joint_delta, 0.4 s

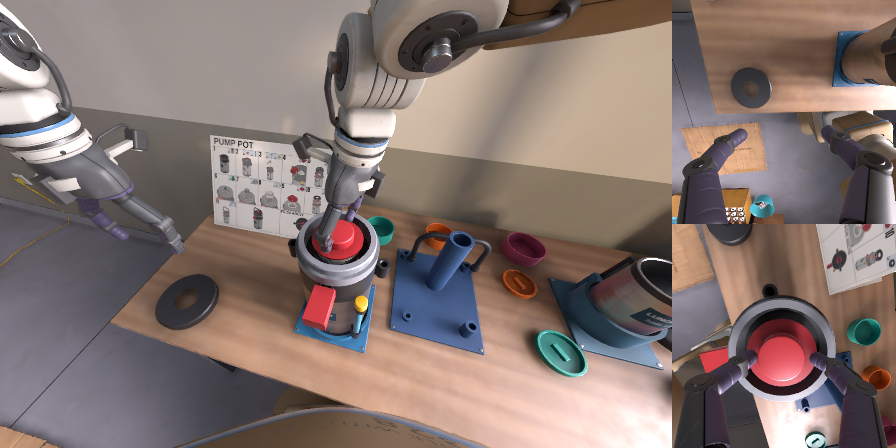R joints 136 -2 -108 93 -58 37 -137, 354 -1 313, 7 13 -99, 87 -50 -1, 61, tips 0 -39 146, 0 38 146. L joints 149 40 -121 120 -77 41 -121, 317 293 329, 0 0 -100, -24 -97 0, 86, tips 0 52 146, 0 -51 147. Torso joints 485. Base. Camera 102 2 595, 68 0 -73, 1 -100 0

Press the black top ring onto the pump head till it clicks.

R543533507505467547506501t500501500 L443550473537525397521540t500538490i500457488 B500500500
